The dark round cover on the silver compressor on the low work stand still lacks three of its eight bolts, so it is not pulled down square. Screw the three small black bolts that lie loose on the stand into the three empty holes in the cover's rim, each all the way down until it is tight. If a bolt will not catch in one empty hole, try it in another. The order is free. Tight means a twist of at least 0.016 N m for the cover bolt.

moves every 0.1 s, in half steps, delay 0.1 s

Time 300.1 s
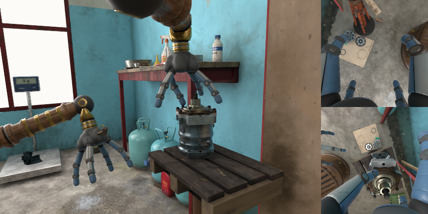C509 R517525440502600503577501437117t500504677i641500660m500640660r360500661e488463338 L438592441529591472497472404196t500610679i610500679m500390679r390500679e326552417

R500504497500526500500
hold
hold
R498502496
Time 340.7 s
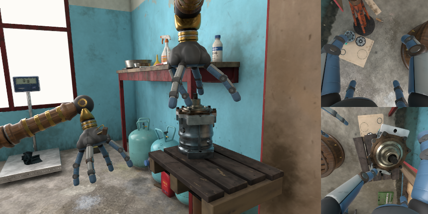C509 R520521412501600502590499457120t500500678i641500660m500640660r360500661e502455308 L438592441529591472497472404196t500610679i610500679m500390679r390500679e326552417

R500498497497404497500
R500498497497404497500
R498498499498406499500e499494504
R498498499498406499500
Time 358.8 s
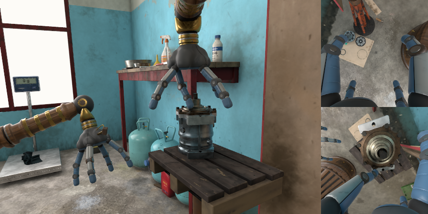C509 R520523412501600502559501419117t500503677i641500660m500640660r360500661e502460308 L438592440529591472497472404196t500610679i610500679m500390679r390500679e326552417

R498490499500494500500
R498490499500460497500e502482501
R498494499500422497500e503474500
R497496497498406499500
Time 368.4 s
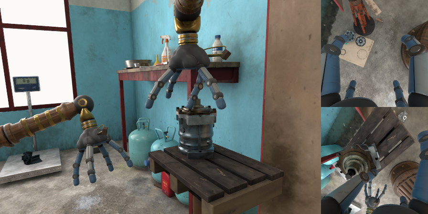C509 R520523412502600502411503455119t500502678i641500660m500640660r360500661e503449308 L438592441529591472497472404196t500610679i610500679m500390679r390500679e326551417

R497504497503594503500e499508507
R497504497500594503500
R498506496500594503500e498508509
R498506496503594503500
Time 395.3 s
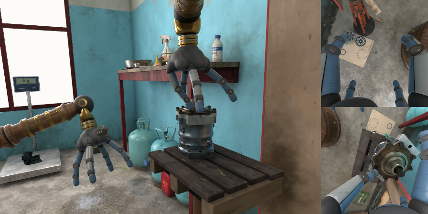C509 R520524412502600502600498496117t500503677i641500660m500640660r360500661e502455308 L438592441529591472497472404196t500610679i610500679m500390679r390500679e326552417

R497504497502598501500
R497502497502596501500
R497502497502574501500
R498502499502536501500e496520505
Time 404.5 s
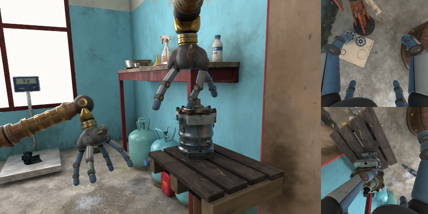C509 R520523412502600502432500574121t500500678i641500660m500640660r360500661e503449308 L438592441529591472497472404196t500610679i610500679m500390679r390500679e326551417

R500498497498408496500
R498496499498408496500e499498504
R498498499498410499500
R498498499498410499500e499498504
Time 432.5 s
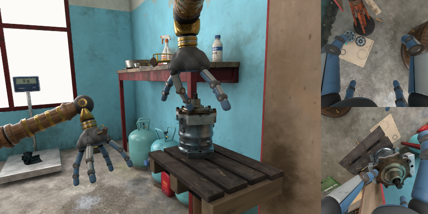C509 R520525412503600502587497549117t500503677i641500660m500640660r360500661e502456308 L438592441529591472497472404196t500610679i610500679m500390679r390500679e326552417

R498504496503596503500
R497504497503596503500e499512502
R497504497502596504500
R498504499502596504500e498510506
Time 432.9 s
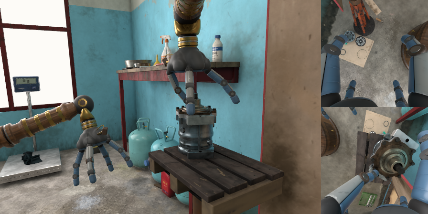C509 R520525412502600502598498479116t500504676i641500660m500640660r360500661e502457308 L438592441529591472497472404196t500610679i610500679m500390679r390500679e326551417

R497504497502596501500
R497504497502592501500
R497504497502560501500
R498504499502524501500
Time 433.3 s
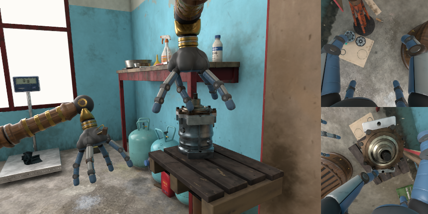C509 R520525412502600502563500422116t500504676i641500660m500640660r360500661e502459308 L438592440529591472497472404196t500610679i610500679m500390679r390500679e326552417

hold
hold
R497500497e500494506
R497492497500500500500
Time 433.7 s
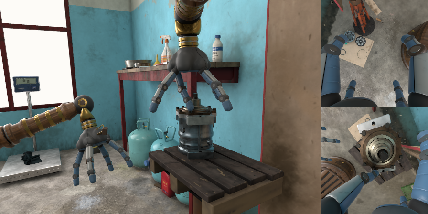C509 R520525412502600502559501420116t500504676i641500660m500640660r360500661e502460308 L438592440529591472497472404196t500610679i610500679m500390679r390500679e326552417

R498476499500498500500
R498458499500496500500
R498440499501492498500
R498428499501486498500e503460503
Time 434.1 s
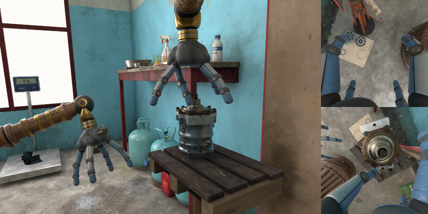C509 R520519412502600502561501421120t500500678i641500660m500640660r360500661e502457308 L438592441529591472497472404196t500610679i610500679m500390679r390500679e326552417

R498426499501474498500
R500432497501462498500
R500448497501446498500
R500464497503434497500e502480494
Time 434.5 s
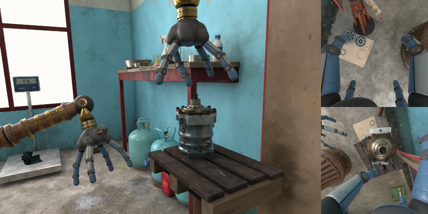C509 R520504412503600504578500438120t500500678i641500660m500640660r360500661e503448307 L438592441529591472497472404196t500610679i610500679m500390679r390500679e326552417

R498480499504424495500e503488490 Le502496501
R500490497504416493500e503496487
R500492497505414491500e503500487
R500496497504414493500e503502487
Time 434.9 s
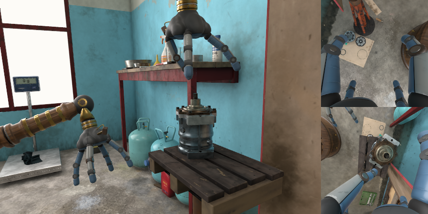C509 R520500412504600508600497494120t500500678i641500660m500640660r360500661e503445305 L438592440529591472497472404196t500610679i610500679m500390679r390500679e326552417

R498494499503414490500
R500496497503414490500
R500496497505414488500e503502487
R497498497503414487500
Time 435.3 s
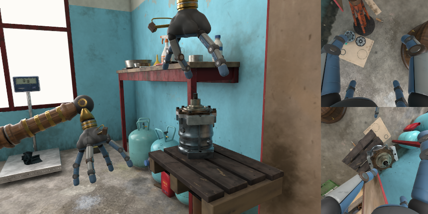C509 R520499412504599513582489556120t500500678i641500660m500640660r360500661e504446301 L438592441529591472497472404196t500610679i610500679m500390679r390500679e326552417

R497500497502414486500
R500504497503416484500e503504487
R500504497503416484500 Le502500501
R500502497503416484500
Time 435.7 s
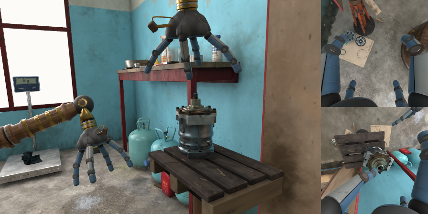C509 R520500412505598518529481594121t500500678i641500660m500640660r360500661e505446298 L438593440529592472497472404196t500610679i610500679m500390679r390500679e326552417

R498502499503416481500
R498510496503418481500
R497512497501426483500e501512490
R498514499502436486500e501508490 Le503500500
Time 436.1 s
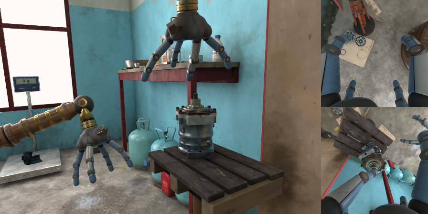C509 R520502412505597523465481592121t500500678i641500660m500640660r360500661e505447294 L438592441529591472497472404196t500610679i610500679m500390679r390500679e326552417

R498516499502452488500e501508493
R500518497502466491500
R500510497502480494500
R500508497500490497500
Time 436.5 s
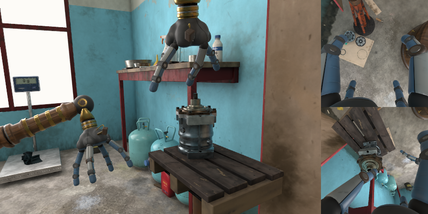C509 R520506413505597525435484574121t500500678i641500660m500640660r360500661e506449292 L438592440529592472497472404196t500610679i610500679m500390679r390500679e326552417

R498504499
hold
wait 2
Rt500494503m500498501r499500500
Rt500466511i501500499m500491506r498500499
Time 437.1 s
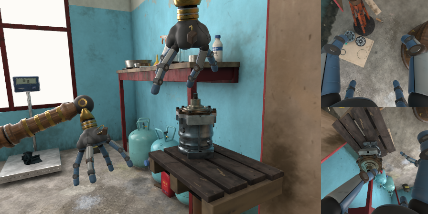C509 R520507412505597525433485572121t500500678i641500660m500640660r360500661e506450292 L438592440529592472497472404196t500610679i610500679m500390679r390500679e326552417

Rt500431512i503500498m500481513
Rt500416501i503500499m500475515r499500500
Rt500431491i500500501m500478512
Rt500458488i500500501r499500500
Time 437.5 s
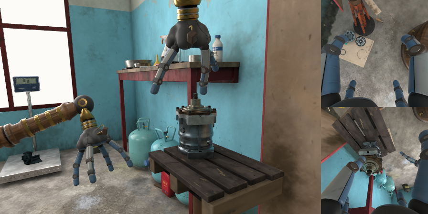C509 R520507412505597525433485572171t500433691i644500659m500623672r358500660e506450292 L438592440529592472497472404196t500610679i610500679m500390679r390500679e326552417

Rt500480492i502500499m500494503r498500499
Ri503500498r497500498
hold
Rt500504500m500497500
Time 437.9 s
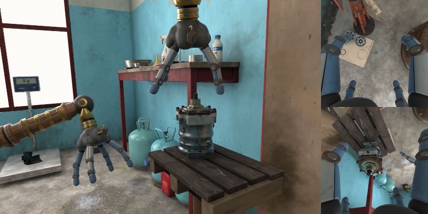C509 R520507412505597525433485572195t500391679i645500658m500610678r356500659e506450292 L438592440529592472497472404196t500610679i610500679m500390679r390500679e326552417

Rt500512500m500492500
Rt500513500m500488500
Rt500510500m500488500
Rt500506500m500488500
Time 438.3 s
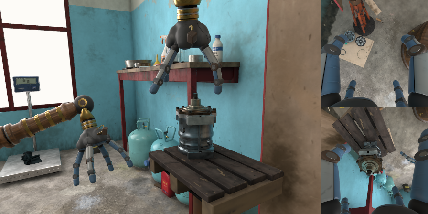C509 R520507412505597525433485572180t500401679i646500657m500601679r354500658e506450292 L438592440529592472497472404196t500610679i610500679m500390679r390500679e326552417

Rt500504500m500488500
Rt500504500m500488500
Rt500506500m500488500
Rt500508500m500488500
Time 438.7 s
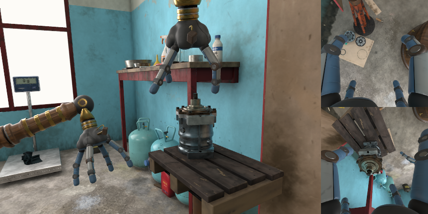C509 R520507412505597525433485572158t500409679i646500657m500586679r354500658e506450292 L438592440529592472497472404196t500610679i610500679m500390679r390500679e326552417

Rt500508500m500488500
Rt500508500m500488500
Rt500508500m500488500
Rt500508500m500488500
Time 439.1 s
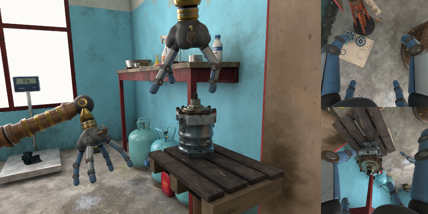C509 R520507412505597525433485572133t500419679i646500657m500571679r354500658e506450292 L438592440529592472497472404196t500610679i610500679m500390679r390500679e326552417

Rt500509500m500488500
Rt500509500m500488500
Rt500511500m500488500
Rt500512500m500488498
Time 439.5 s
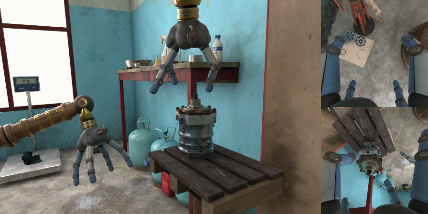C509 R520507412505597525433485572107t500430679i646500657m500557679r354500658e506450292 L438592440529592472497472404196t500610679i610500679m500390679r390500679e326552417

Rt500512500m500488494
Rt500512500m500489490
Rt500512500m500489487
Rt500512496m500488490
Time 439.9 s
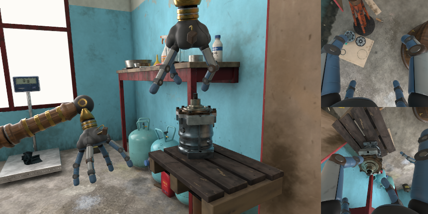C509 R520507412505597525433485572080t500443679i646500657m500543675r354500658e506450292 L438592440529592472497472404196t500610679i610500679m500390679r390500679e326552417

Rt500512490m500488494
Rt500511488m500489498
Rt500512488m500489499
Rt500511493m500489500
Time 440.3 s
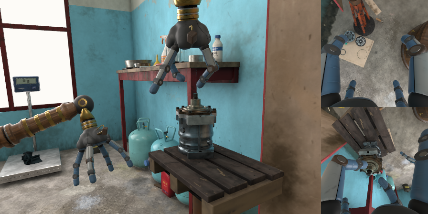C509 R520507412505597525433485572046t500461670i646500657m500527663r354500658e506450292 L438592440529592472497472404196t500610679i610500679m500390679r390500679e326552417

Rt500508497m500495500
Rt500505500m500495500
Rt500504500
Rt500504500
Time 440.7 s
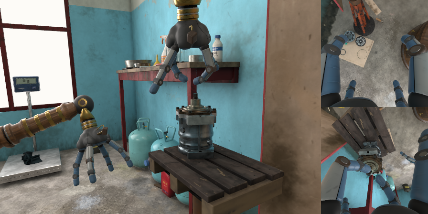C509 R520507412505597525433485572026t500473663i646500657m500518663r354500658e506450292 L438592440529592472497472404196t500610679i610500679m500390679r390500679e326552417

Rt500506500
Rt500506500
Rt500505500
Rt500501499m500499499
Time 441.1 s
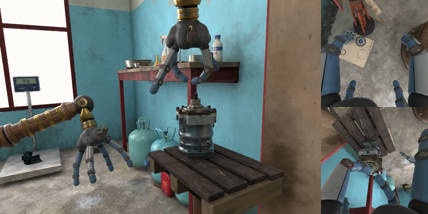C509 R520507412505597525433485572017t500479663i646500657m500516663r354500658e506450292 L438592440529592472497472404196t500610679i610500679m500390679r390500679e326552417

Rt500502498i498500501m500495497r502500502
Rt500501500i499500500m500500499r500499500
Rt500503499i499500501m500497498r502500501
Rt500505497i495500504m500494496r504500503
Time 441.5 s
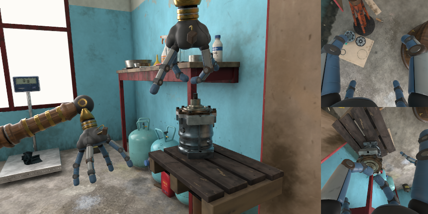C509 R520507412505597525433485572011t500482662i644500659m500513661r355500658e506450292 L438592440529592472497472404196t500610679i610500679m500390679r390500679e326552417

Rt500506496i492500506m500492494r508500506
Rt500500502i502500498m500504503r497500498
hold
R498502499t500497503
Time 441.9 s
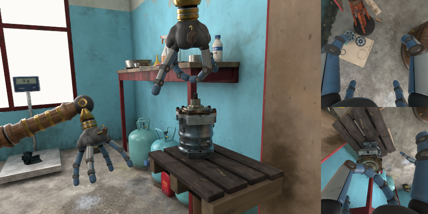C509 R520507412505597525433485572002t500487660i640500662m500509658r359500662e506450292 L438592440529592472497472404196t500610679i610500679m500390679r390500679e326552417

R498508499
R498516499
R498522499
R500530497
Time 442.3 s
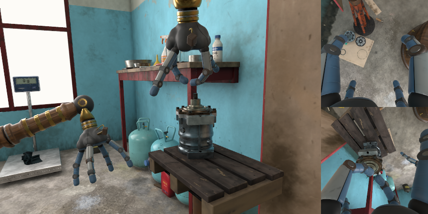C509 R520509413505597525433485572011t500484663i646500658m500515663r354500658e505451292 L438592440529592472497472404196t500610679i610500679m500390679r390500679e326552417

R500536497503500500500
R500540500e498522496
R500542500
R498536499
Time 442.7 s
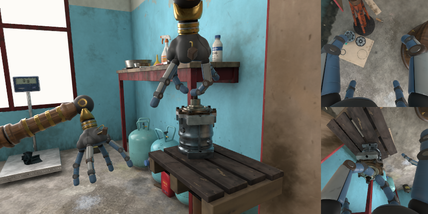C509 R520516412504597526433484572011t500484663i646500658m500515663r354500658e505456291 L438592440529592472497472404196t500610679i610500679m500390679r390500679e326552417

R498530499
R500518497
R500512497
hold
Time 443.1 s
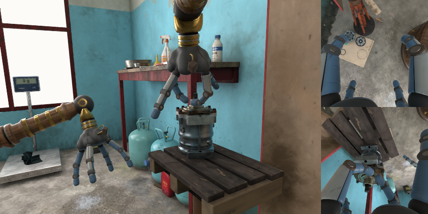C509 R520524413504596526433484572011t500484663i646500658m500515663r354500658e505460291 L438592441529592472497472404196t500610679i610500679m500390679r390500679e326552417

hold
hold
R498500499
R497504500
R499508502
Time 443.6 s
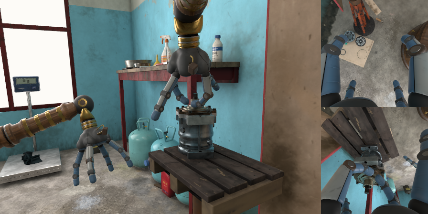C509 R520525413505596526433484572011t500484663i646500658m500515663r354500658e505460291 L438592440529592472497472404196t500610679i610500679m500390679r390500679e326552417

R500510500498500499500
R498510499
R498510499
R498510499
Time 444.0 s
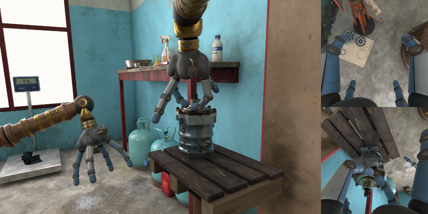C509 R520527413505597525433485572011t500484663i646500658m500515663r354500658e504461291 L438592441529592472497472404196t500610679i610500679m500390679r390500679e326552417

R498508499
R498504499
R498502499
hold
